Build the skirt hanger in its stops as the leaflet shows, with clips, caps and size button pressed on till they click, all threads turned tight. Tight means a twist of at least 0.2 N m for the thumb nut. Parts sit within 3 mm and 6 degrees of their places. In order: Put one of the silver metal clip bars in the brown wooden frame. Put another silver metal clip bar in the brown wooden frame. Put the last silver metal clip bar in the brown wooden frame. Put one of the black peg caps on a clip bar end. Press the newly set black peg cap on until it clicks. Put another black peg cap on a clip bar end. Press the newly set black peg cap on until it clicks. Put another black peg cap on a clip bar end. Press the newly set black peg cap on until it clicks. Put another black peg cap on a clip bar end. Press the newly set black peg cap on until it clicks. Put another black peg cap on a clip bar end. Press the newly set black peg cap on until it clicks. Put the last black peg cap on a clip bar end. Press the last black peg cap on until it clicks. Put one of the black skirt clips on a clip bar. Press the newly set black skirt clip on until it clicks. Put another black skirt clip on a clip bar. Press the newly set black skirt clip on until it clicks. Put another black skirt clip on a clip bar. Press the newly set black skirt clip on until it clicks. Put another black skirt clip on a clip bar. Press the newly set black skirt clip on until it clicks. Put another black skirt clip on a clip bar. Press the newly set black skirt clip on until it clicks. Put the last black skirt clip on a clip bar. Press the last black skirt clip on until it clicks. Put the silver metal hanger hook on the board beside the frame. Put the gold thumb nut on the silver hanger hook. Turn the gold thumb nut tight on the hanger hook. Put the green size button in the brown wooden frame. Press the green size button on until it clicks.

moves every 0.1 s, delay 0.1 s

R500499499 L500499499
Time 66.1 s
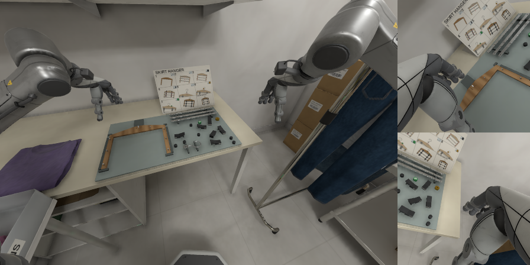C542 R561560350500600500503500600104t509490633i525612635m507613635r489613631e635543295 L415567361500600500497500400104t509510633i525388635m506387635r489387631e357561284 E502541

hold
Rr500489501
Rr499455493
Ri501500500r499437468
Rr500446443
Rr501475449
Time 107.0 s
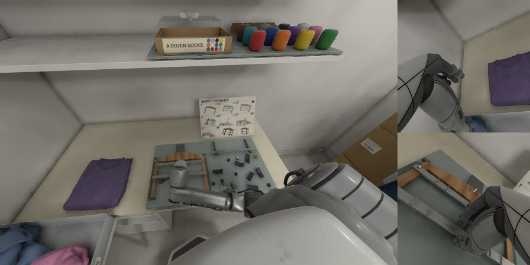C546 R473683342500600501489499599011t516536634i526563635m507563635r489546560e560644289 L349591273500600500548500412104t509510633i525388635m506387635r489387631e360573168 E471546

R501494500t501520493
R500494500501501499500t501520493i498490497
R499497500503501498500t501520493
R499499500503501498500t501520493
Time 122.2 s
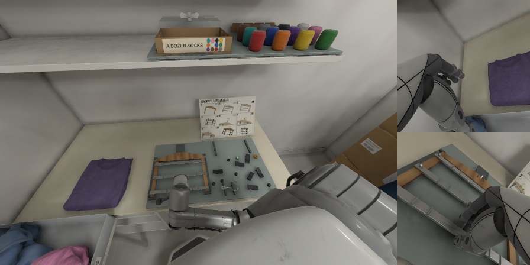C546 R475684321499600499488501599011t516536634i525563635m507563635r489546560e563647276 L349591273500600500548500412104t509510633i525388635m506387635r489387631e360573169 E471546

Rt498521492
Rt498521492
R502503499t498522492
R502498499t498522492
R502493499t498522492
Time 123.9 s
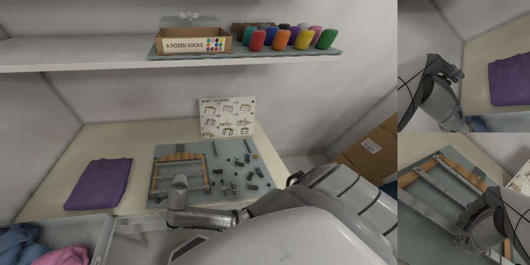C546 R475681321501600499490501599011t516536634i526563635m507563635r489546560e562647276 L349590273500600500548500412104t509510633i525388635m506387635r489387631e360573168 E471546

R501502500501500500500t498522492
Rt498522492
Rt498522492
Rt498522492
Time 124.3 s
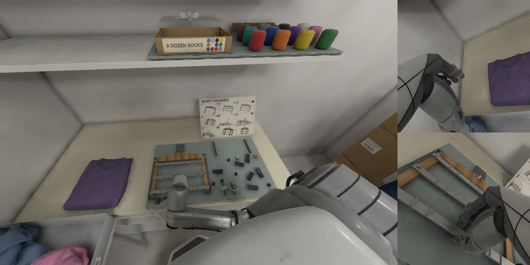C546 R475682321501600500490500600011t516536634i526563635m507563635r489546560e561647276 L349590273500600500548500412104t509510633i525388635m506387635r489387631e360573169 E471546

Rt498522492
R501496500t498522492
R501493500t498522492
R501495499t498522492
R500498499500500499500t498522492
R500499499t498522492
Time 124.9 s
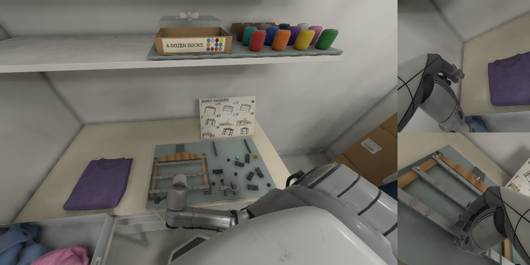C546 R475681321501600500490500600011t516536634i526563635m507563635r489546560e561647276 L349590273500600500548500412104t509510633i525388635m506387635r489387631e360573168 E471546

Rt498522492
Rt498522492
Rt498522492
Rt498522492
Rt498522492
Rt498522492
R501501500501501500500t498522492
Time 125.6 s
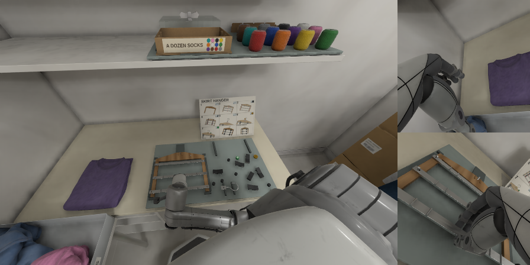C546 R474681321502600500490500600011t516536634i526563635m507563635r489546560e560647276 L349590273500600500548500412104t509510633i525388635m506387635r489387631e360573168 E471546

R501503500t498522492
R501504499t498522492
R502503499t498522492
Rt498522492i498490497
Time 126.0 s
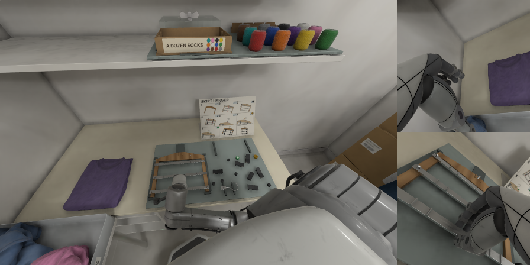C546 R475682321503600501491499600011t516536634i526563635m507563635r489546560e560647275 L349590273500600500548500412104t509510633i525388635m506387635r489387631e360573169 E471546

Rt498522492
Rt498522492
Rt498522492
R500502500t497522492
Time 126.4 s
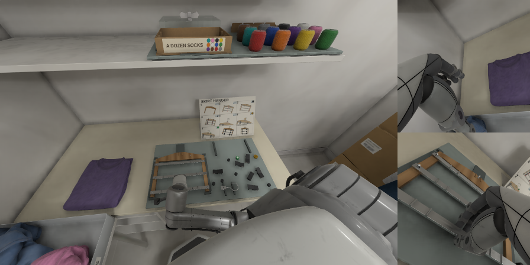C546 R475682321502600501491499600011t516536634i525563636m507563635r489546560e561647275 L349590273500600500548500412104t509510633i525388635m506387635r489387631e360573168 E471546

R500507500501499501500t497522492
R501507500t497522492
R501503499500500501500t497522492
Rt497522492
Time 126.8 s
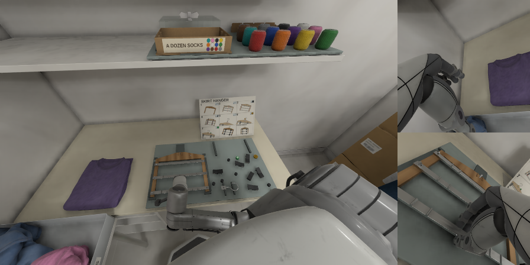C546 R474685321502600502490499600011t516536634i525563636m507563635r489546560e561647275 L349590273500600500548500412104t509510633i525388635m506387635r489387631e360573168 E471546

Rt497522492
Rt497522492
R501500500t498511497i499495498m499495498
Rt500499500i500499500m500499500
Ri500501500m500501500
Ri500501500
Rt500500499i500501500m500501500
Ri500502500m500502500
Rt499496500i500505500m500505500r500500501
Rt499495500i500506500m500506500r500498505
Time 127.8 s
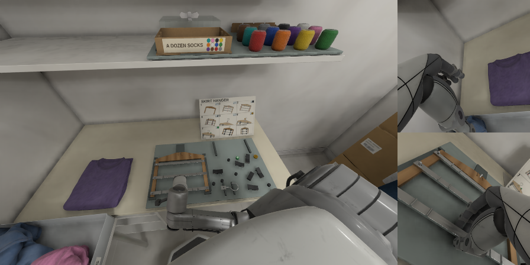C546 R474685321501600501491499600016t516534634i525565636m507565636r489546560e562647275 L349590273500600500548500412104t509510633i525388635m506387635r489387631e360573169 E471546

Rt499496500m500504500r500497507
Rt500499500r500497507
Rt500501500r500499506
Rr500500504
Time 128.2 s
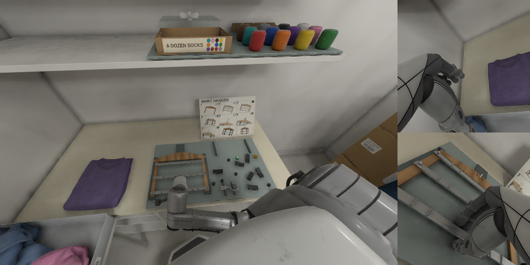C546 R474685321501600501491499600025t515529634i525571636m507571636r489543567e562647275 L349590273500600500548500412104t509510633i525388635m506387635r489387631e360573169 E471546

R501495500
R501487500r500500501e498499505
R501481499r500500501
R501479499
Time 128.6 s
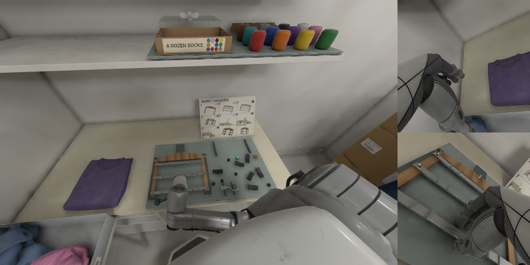C546 R474683321501600501491499600024t515530634i525571636m507571636r489543571e561647275 L349590273500600500548500412104t509510633i525388635m506387635r489387631e360573169 E471546

R501482500
R501491500
hold
hold
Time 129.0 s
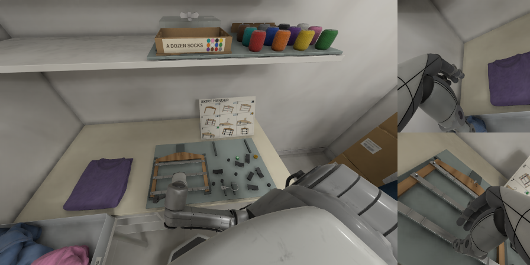C546 R474676321501600501491499600024t515530634i525571636m507571636r489543571e560647276 L349591273500600500548500412104t509510633i525388635m506387635r489387631e360573169 E471546

R510498502t500499500m500501500
R521497504
R532497506500502501500e528496500
R541499508500503500500e535494499
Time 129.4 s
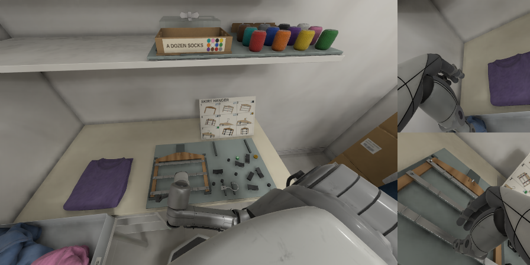C546 R479676322501600501491499600025t515530634i525571636m507571636r489543571e564647276 L349591273500600500548500412104t509510633i525388635m506387635r489387631e360573168 E471546

R548500509500503500500e541492496
R552499510500503500500e545489494
R554499511500504500500e546485493
R553500511500504500500e545482493
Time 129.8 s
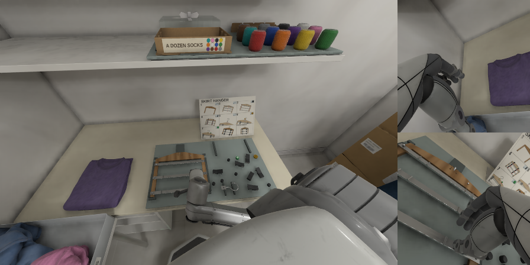C546 R498675325501600501495499600026t515529634i525571636m507572636r489543571e581643274 L349590273500600500548500412104t509510633i525388635m506387635r489387631e360573168 E471546

R547501509500504500500e539483493
R540502508500504500500e531485493
R528505506500504500500e521489494
R517508503
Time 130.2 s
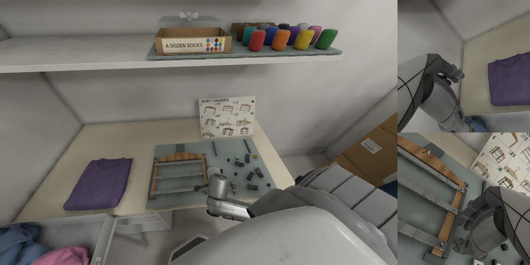C546 R517676330500600500501500600026t515529634i525571636m507572636r489543571e598635271 L349590273500600500548500412104t509510633i525388635m506387635r489387631e360573168 E471546

R508506501
hold
hold
R501500499
R501502499t500502500i500496500m500497500
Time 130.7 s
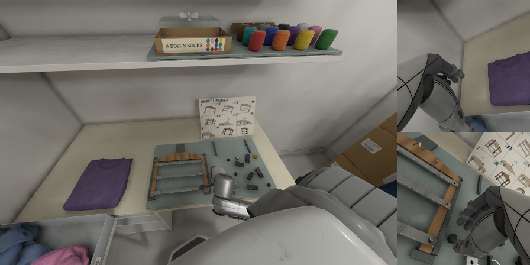C546 R522678331500600500503500600026t515529634i525571636m507572636r489543571e602634269 L349591273500600500548500412104t509510633i525388635m506387635r489387631e360573168 E471546

R501510499t501505500i500493500m500494500
R501517500i500493499
R501517500t501505500i500493499m500494499
R501513499t501504500i500494499m500494499
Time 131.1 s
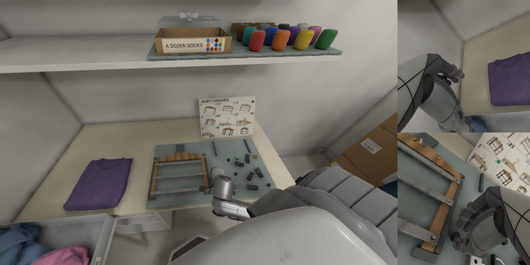C546 R522682331501600500503500600017t516533634i525565636m507567636r489543571e602634269 L349591273500600500548500412104t509510633i525388635m506387635r489387631e360573169 E471546

R501507499t501504500m500495500
Rt500501500i499500500m499500500
Rt501508498i499498499m499499499r500500499
Rt501513495i499496498m499496497r500500497
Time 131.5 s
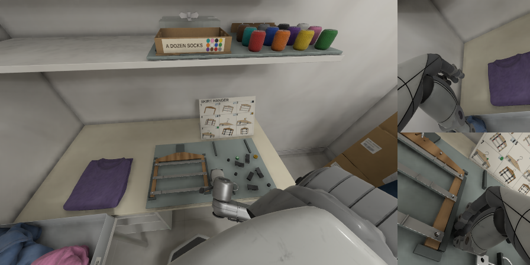C546 R522686331500600500503500600012t516534635i526562635m507563636r489543571e601634268 L349591273500600500548500412104t509510633i525388635m506387635r489387631e360573169 E471546

Rt501515495i499493497m500494497
Rt501513496m500493497r500500497
R501498500t500511497r500500497
R501492500t500511496i499494498r500500497
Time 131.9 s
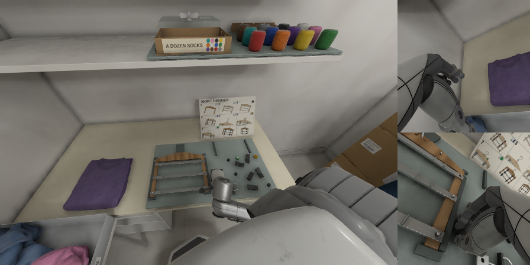C546 R522686331500600500503500600009t516538634i526561635m506564635r489543568e601634268 L349591273500600500548500412104t509510633i525388635m506387635r489387631e360573168 E471546

R501485501t500512496r500500497
R498478507500499500500t500512496r500501497e500499513
R495476517500498500500t500512497r500501497e497500523
R489483532500497500500t500511497i499497500m500492497r500501497e490502533
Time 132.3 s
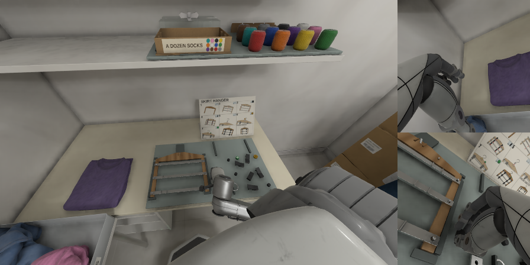C546 R521680332500600501502499600006t517539633i525558634m506563635r489544564e601634270 L349591273500600500548500412104t509510633i525388635m506387635r489387631e360573169 E471546

R484492544500496500500t499506498i500500501m500494497e484502540
R481497550500496500500t499507498m500493497r500501498e481500543
R482498550500496500500t499508497i500499499m500492496r500502499
R484499545500496501500t499510497i499498499
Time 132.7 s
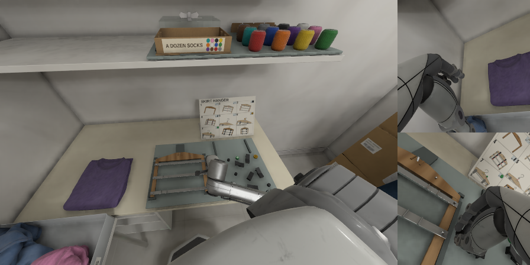C546 R515676349501600500497500600006t517539634i525558635m507564635r489545561e595634286 L349591273500600500548500412104t509510633i525388635m506387635r489387631e360573168 E471546

R487500537501496501500t499511497m499491496
R491503526501496501500t499511496i499498499
R495506516t499512496i500497499
R499505507t499511496m500490496
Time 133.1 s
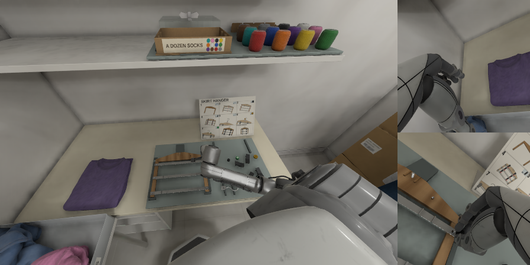C546 R508676365500600500491500600006t517539634i525558634m506563635r489546561e589633298 L349591273500600500548500412104t509510633i525388635m506387635r489387631e360573168 E471546

R500501502t499509497i500498499m500491496
Rt498506498i500499500m500492497
Rt498507498
R501499499t498507498
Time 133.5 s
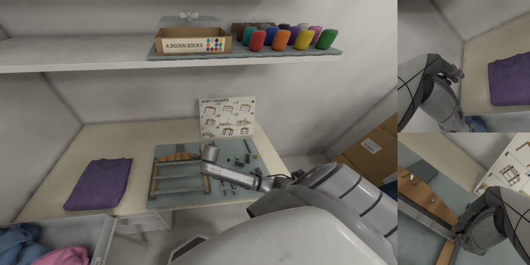C546 R508678368500600500490500600006t517539633i525558634m507563635r489546561e588633299 L349591273500600500548500412104t509510633i525388635m506387635r489387631e360573168 E471546

R501495499t498507498i499500500
R503491499501500501500t498508498e505497503
R511490499502500504500t498508498i500501500
R521491498503500506500t498508498
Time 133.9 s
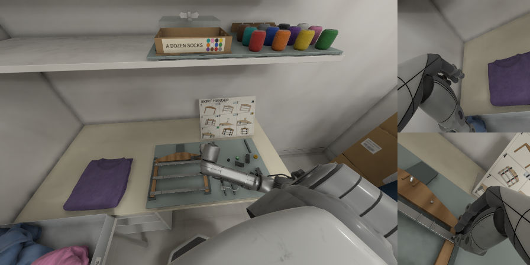C546 R508676367499600501490499600006t517538634i525558634m507563635r489546561e589633299 L349591273500600500548500412104t509510633i525388635m506387635r489387631e360573168 E471546

R531496496504500508500t498508498
R537501496505500510500t498508497
R536510496505500511500t498509497i500499500m500492496
R529517496506500510500t498510497m500491496
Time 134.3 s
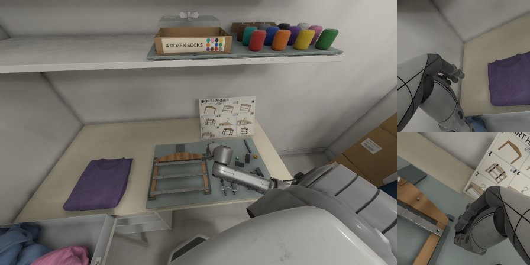C546 R519674367488599507491492599006t517538634i525558634m507563636r489546561e602629290 L349590273500600500548500412104t509510633i525388635m506387635r489387631e360573168 E471546

R518521498506500510500t498512496i499498499m499490495
R508521499506500510500t498512496m499490495
R503515499504500508500t498512496i499498499m499489495
R502509498503500506500t498512496
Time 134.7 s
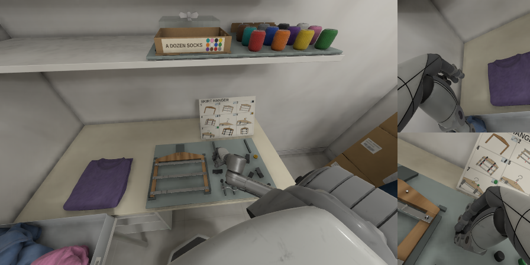C546 R526682366473595514492483598005t517539634i525558634m506563635r489546561e607629276 L349590273500600500548500412104t509510633i525388635m506387635r489387631e360573168 E471546

R501505498t497510497i500498500m500490496
Rt497508498i500499500m500491496e500500499
Rt497508498
Rt497508497
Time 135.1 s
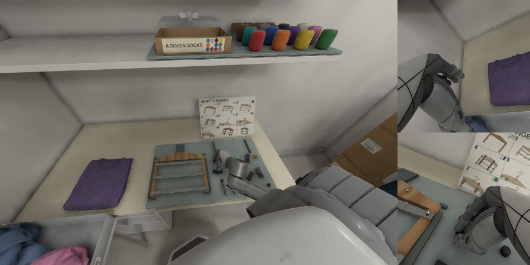C546 R526685366468593517493480598006t517538634i525557635m507563636r489546561e607630272 L349590273500600500548500412104t509510633i525388635m506387635r489387631e360573168 E471546

Rt497507498i500501500m500494497
Rt499502499i500501500m500498499
Rt500499500m500501500
hold
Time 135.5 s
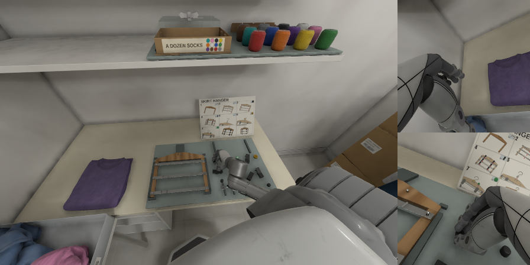C546 R526685366468593517493480598007t516538634i525558634m507563636r489546561e607630272 L349591273500600500548500412104t509510633i525388635m506387635r489387631e360573168 E471546

Ri500501500m500501500
Rt500499500i500502500
Rt500497500i500504501m500503500
Rt499493500i500510501m500507500r500499503
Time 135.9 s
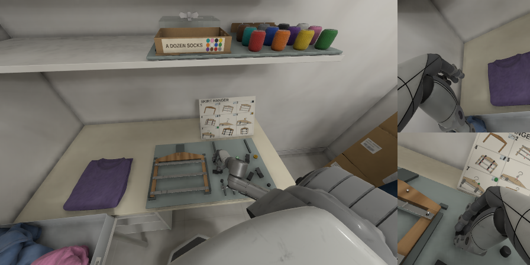C546 R526685366468593517493480598009t516536634i525558634m507565636r489546561e607630272 L349591273500600500548500412104t509510633i525388635m506387635r489387631e360573168 E471546

Rt499493500i501512501m500508499r500498506
Rm500505499r500497507
Rt500498500r500498507
hold
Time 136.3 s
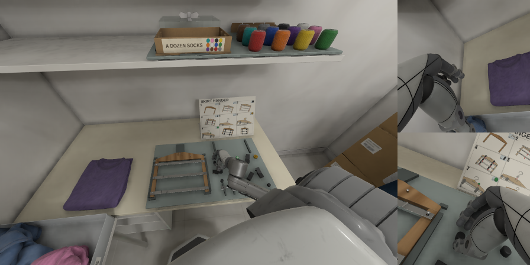C546 R526685366468593517493480598026t515529634i526570635m507572635r489544566e607630272 L349591273500600500548500412104t509510633i525388635m506387635r489387631e360573168 E471546

Rr500500503
hold
R501498500
R501493500
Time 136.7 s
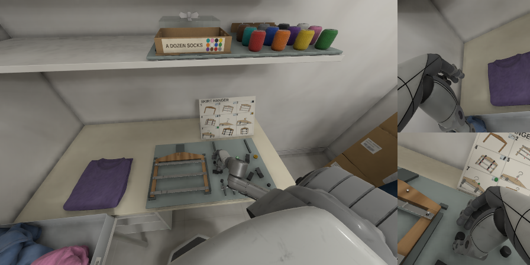C546 R526685366468593517493480598027t515529634i526572635m507573635r489543571e607630272 L349591273500600500548500412104t509510633i525388635m506387635r489387631e360573168 E471546

R500488500499500498500
R496486503491500483500
R493486506484500469500
R496490504487500474500
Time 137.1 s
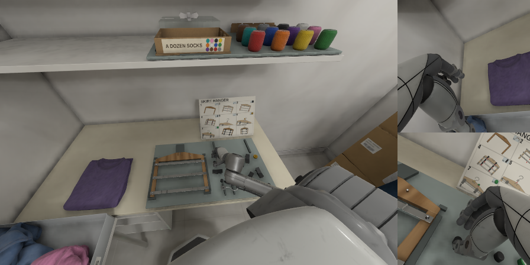C546 R525680367484598509491489599027t515529634i526572635m507573635r489543571e607628280 L349590273500600500548500412104t509510633i525388635m506387635r489387631e359573169 E471546

hold
hold
hold
hold
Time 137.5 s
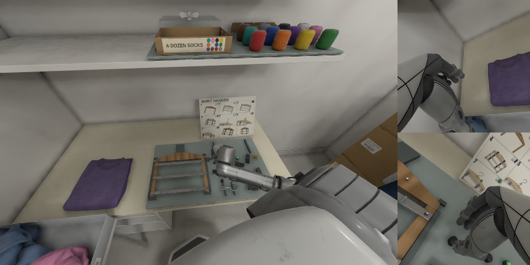C546 R526678367500600501490499600027t515529634i526572635m507573635r489543571e604626293 L349590273500600500548500412104t509510633i525388635m506387635r489387631e360573168 E471546

hold
R500500501499500500500
R500500501
hold
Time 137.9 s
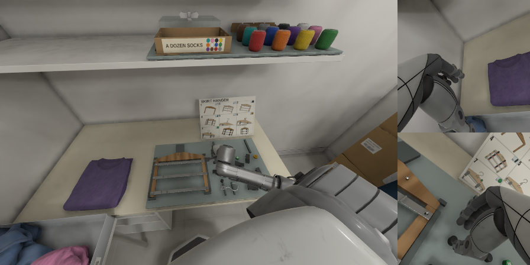C546 R526679367500600500490500600027t515529634i526572635m507573635r489543571e604626294 L349591273500600500548500412104t509510633i525388635m506387635r489387631e360573168 E471546

hold
hold
hold
R502500498500485500500t500501500i500499500
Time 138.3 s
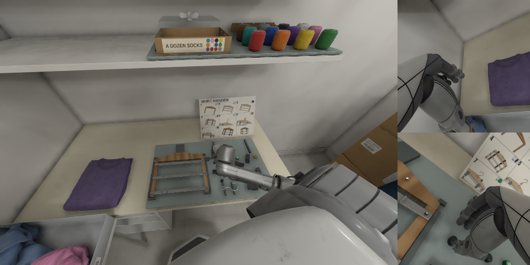C546 R526679367500600500490500600027t515529634i526572635m507573635r489543571e604626294 L349590273500600500548500412104t509510633i525388635m506387635r489387631e360573168 E471546

R503499495500473500500i499500500m500499500
R504499496500480500500
hold
hold
